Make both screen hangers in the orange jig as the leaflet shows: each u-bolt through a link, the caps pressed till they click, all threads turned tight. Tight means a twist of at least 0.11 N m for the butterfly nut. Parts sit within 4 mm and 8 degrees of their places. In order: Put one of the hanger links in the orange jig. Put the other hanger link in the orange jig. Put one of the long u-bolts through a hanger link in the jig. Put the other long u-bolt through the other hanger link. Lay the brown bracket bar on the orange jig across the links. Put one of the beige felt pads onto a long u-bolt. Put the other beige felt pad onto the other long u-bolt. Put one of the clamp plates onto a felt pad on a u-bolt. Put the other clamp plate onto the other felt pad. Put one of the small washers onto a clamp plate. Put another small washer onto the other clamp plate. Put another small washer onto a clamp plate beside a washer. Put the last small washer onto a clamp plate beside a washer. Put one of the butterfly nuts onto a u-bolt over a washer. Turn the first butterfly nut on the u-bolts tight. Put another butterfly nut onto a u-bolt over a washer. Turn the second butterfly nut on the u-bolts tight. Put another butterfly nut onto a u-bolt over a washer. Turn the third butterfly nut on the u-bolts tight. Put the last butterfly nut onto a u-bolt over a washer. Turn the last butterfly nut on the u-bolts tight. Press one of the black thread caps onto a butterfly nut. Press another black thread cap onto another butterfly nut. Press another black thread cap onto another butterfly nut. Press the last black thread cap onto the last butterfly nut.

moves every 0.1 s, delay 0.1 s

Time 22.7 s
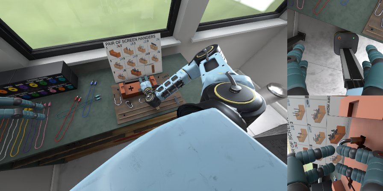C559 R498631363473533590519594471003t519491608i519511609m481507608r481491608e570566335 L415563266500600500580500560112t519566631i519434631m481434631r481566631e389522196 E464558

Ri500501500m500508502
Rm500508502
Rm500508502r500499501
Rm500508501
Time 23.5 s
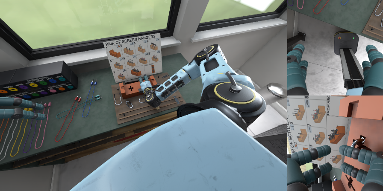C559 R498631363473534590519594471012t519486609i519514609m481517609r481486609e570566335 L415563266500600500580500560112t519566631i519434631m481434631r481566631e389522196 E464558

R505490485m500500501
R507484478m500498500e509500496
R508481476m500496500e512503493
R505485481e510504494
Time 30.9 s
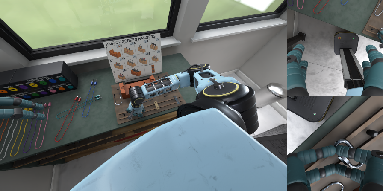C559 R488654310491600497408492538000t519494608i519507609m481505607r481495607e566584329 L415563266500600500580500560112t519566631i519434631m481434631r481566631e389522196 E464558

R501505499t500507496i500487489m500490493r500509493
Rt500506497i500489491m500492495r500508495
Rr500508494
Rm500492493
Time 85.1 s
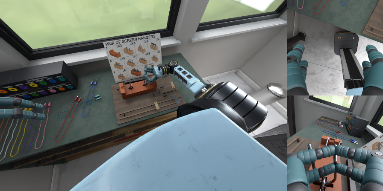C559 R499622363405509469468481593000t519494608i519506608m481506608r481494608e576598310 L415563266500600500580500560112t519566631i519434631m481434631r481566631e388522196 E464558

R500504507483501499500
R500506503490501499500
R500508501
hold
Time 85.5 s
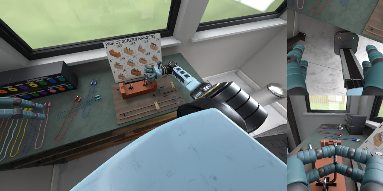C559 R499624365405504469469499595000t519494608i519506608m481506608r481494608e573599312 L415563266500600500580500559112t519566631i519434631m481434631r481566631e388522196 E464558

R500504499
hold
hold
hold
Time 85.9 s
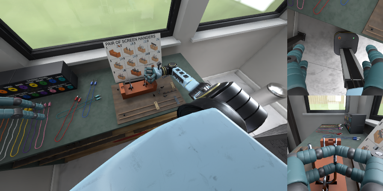C559 R499625366405504469469500595000t519494608i519506608m481506608r481494608e572599313 L415563266500600500580500560112t519566631i519434631m481434631r481566631e388522196 E464558

hold
R501502499
R501505499t500509492i500486487m500485487r500515486
R500505499t500503498i500495496m500494496r500506496
R500503499t500499500i500501500m500501500r500499500
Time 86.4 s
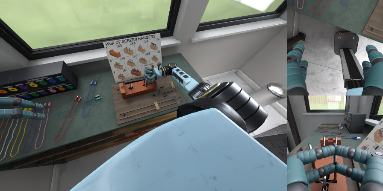C559 R500626366405504469469500595000t519494608i519506608m481506608r481494608e571599313 L415563266500600500580500560112t519566631i519434631m481434631r481566631e388522196 E464558

Rt500497500i500503500m500503500r500497500
Rt500494500i500506500m500506500r500494500
Rt500490501i500510501m500510501r500490501
hold
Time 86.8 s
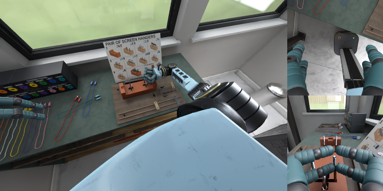C559 R499627366405504469469500595007t519488608i519511608m481511608r481489608e571599313 L415563266500600500580500560112t519566631i519434631m481434631r481566631e388522196 E464558

hold
hold
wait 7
R505497500
R511495502
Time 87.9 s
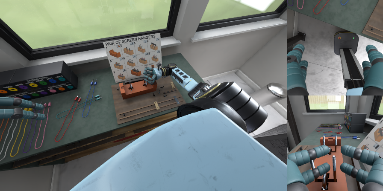C559 R500627366405504469469500595017t519483609i519517609m481517609r481483609e571599313 L415563266500600500580500560112t519566631i519434631m481434631r481566631e388522196 E464558

R518492504
R522490506
R523489506
R520490505
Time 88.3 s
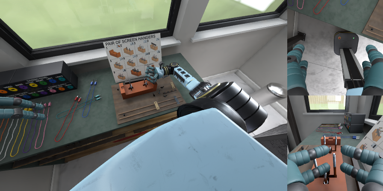C559 R505625367405504469469500595017t519483609i519517609m481517609r481483609e573597313 L415563266500600500580500559112t519566631i519434631m481434631r481566631e388522196 E464558

R514493503e506493504
hold
hold
hold
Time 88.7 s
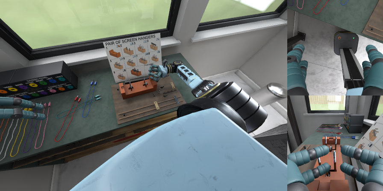C559 R509623369405504469469500595017t519483609i519517609m481517609r481483609e575596314 L415563266500600500580500560112t519566631i519434631m481434631r481566631e388522196 E464558

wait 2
Rt500498503i500502503m500502503r500498503
Rt500488513i500512513m500512513r500488513
Rt500472521i500530522m500530521r500470521
Rt500461519i500542520m500542519r500458519
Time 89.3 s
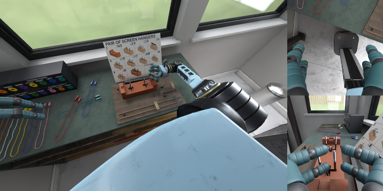C559 R509623369405504469469500595029t519477617i519522615m481522616r481478616e575595314 L415563266500600500580500560112t519566631i519434631m481434631r481566631e388522196 E464558

Rt500463510i500538511m500538511r500462511
Ri500523503m500523503r500477503
Rt500489500i500513500m500513500r500487500
Rt500496500i500506500
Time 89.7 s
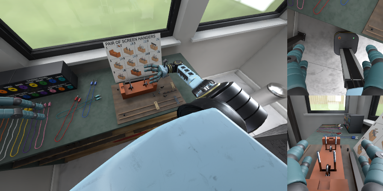C559 R509623369405504469469500595109t519436631i519562631m481562631r481438631e575595314 L415563266500600500580500560112t519566631i519434631m481434631r481566631e388522196 E464558

Rr500497500
R499498499501500498500t500512500i500489500m500489500r500512500
R497496500501500495500r500512500
R495492502502500489500t500510499r500511499
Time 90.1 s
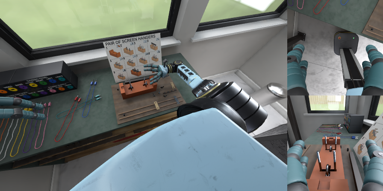C559 R509622369405505469469499595106t519440632i519561632m481561632r481439632e576595314 L415563266500600500580500560112t519566631i519434631m481434631r481566631e388522196 E464558

R492488504504499483500t500509499i500491499m500491499r500510499
R488485506505499477500t500510499i500490499m500490499r500511499
R486483507506499473500t500511500i500490500m500489500r500512500
R485483508506500471500t500512500i500489500m500489500r500512500
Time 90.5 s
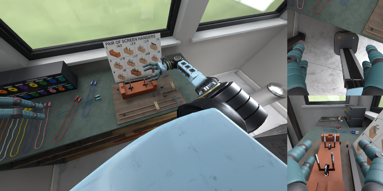C559 R506620370408524469468502595080t519453631i519549631m481549631r481452631e580590317 L415563266500600500580500560112t519566631i519434631m481434631r481566631e388522196 E464558

R484484507507499470500t500512500i500489500m500488500r500513500
R484486507507499469500t500512500i500489500m500489500r500512500
R484489508507499469500t500512500i500489500m500488500r500512500
R484492508507500469500t500511500i500488500m500488500r500512500
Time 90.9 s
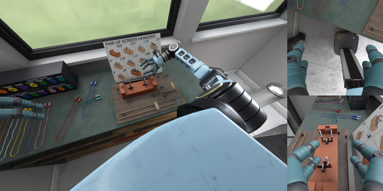C559 R502616373419550470468505595058t519465631i519539631m481538631r481464631e581584321 L415563266500600500580500559112t519566631i519434631m481434631r481566631e388521196 E464558

R484495508507500469500t500505500i500488500m500489500r500505500
R483500508508500469500t500504500i500495500m500495500r500505500
R483505508508500469500t500501500r500501500
R483511508508500470500t500506499i500493498m500493498r500509498
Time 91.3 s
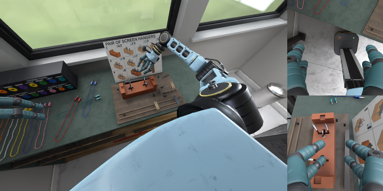C559 R497616376444578474470509595036t519474631i519527632m481526631r481473631e572578329 L415563266500600500580500559112t519566631i519434631m481434631r481566631e388521196 E464558

R484517508507500471500t500501500i500498500m500498500r500501500
R485523507507500473500t500505499i500491498m500491498r500507499
R485527506506500475500t500498500i500501500m500501500r500498500
R486530505506500476500i500501500r500499500
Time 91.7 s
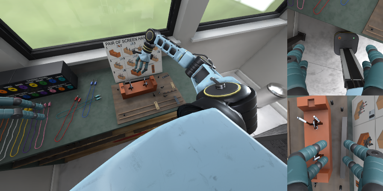C559 R492622378470593480473512596028t519478631i519522631m481521630r481478630e559577334 L415563266500600500580500559112t519566631i519434631m481434631r481566631e389521196 E464558

R487531505506500477500r500497501
R488529504506500479500m500502501
R490524503505499482500
R493517502504499487500
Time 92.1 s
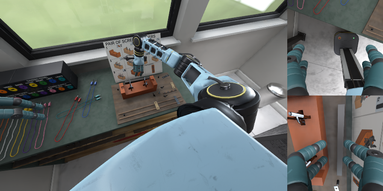C559 R489631380491598485475512596032t519476631i519524631m481524631r481476631e549578335 L415563266500600500580500559112t519566631i519434631m481434631r481566631e389521196 E464558

R496510501
hold
hold
hold
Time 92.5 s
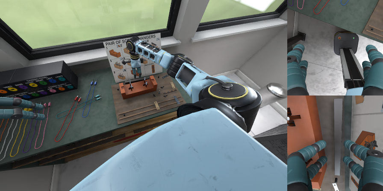C559 R488635381502599488476512596032t519476631i519524631m481524631r481475631e542577335 L415563266500600500580500559112t519566631i519434631m481434631r481566631e389522196 E464558

hold
hold
R500507498
R501514498
R501525498
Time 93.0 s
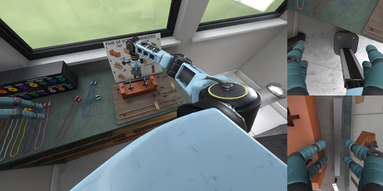C559 R487637381502599488476512596032t519476631i519524631m481524631r481475631e542578335 L415563266500600500580500560112t519566631i519434631m481434631r481566631e389522196 E464558

R501531499
R501531499
R501527499
R500521499
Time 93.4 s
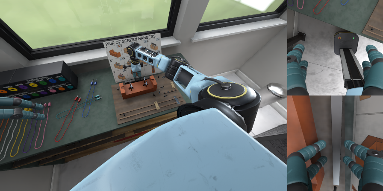C559 R488646381503599488476512596032t519476631i519524631m481524631r481475631e539581333 L415563266500600500580500560112t519566631i519434631m481434631r481566631e389522196 E464558

R500514499
R501508499
hold
hold
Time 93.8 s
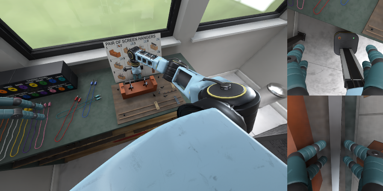C559 R488650381503599488476512596032t519476631i519524631m481524631r481475631e538582333 L415563266500600500580500559112t519566631i519434631m481434631r481566631e389522196 E464558

hold
Rt500504500i500496500m500494500r500505500
hold
Rt500504500i500496500r500505500
Rt500504500i500496500m500494500r500506500
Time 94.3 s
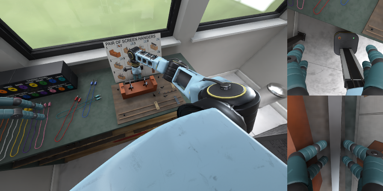C559 R488650381502599488476512596027t519478631i519522631m481521631r481478631e538582333 L415563266500600500580500560112t519566631i519434631m481434631r481566631e389522196 E464558

Rt500504500i500496500m500494500r500505500
Rt500504501i500496501r500505500
Rt500504500i500496500m500499499r500501499
Rt500499500i500495500m500500499r500501499
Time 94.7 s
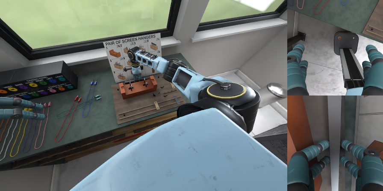C559 R488650381502599488476512596019t519482631i519518631m481516632r481482632e538582333 L415563266500600500580500560112t519566631i519434631m481434631r481566631e389522196 E464558

Rt500506498i500491497m500489496r500511496
Rt500518492i500474487m500471486r500529486
Rt500529485i500461474m500459473r500542473
Rt500530482i500458469m500456468r500544468
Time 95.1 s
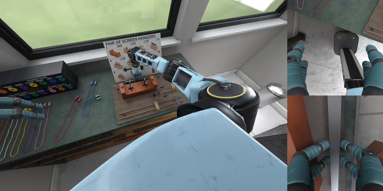C559 R488650381502599488476512596014t519485630i519515631m481515631r481484631e538582333 L415563266500600500580500560112t519566631i519434631m481434631r481566631e389522196 E464558

hold
R500499499t500528483i500458468m500457467
hold
R500499499500500500500
hold
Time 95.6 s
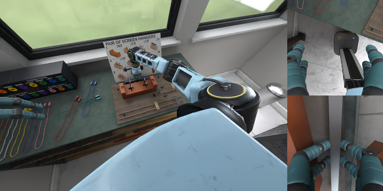C559 R488650381503599488476512596013t519486630i519515631m481514631r481485631e538582333 L415563266500600500580500559112t519566631i519434631m481434631r481566631e389522196 E464558

R501499499
hold
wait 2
R501493499
R501485498
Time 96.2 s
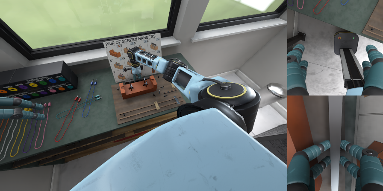C559 R488650381503599488476512596013t519486630i519515631m481514631r481485631e538582333 L415563266500600500580500560112t519566631i519434631m481434631r481566631e389522196 E464558

R500470496
R500457492501500500500e517488507
R500444486502499500500
R500435481502499500500
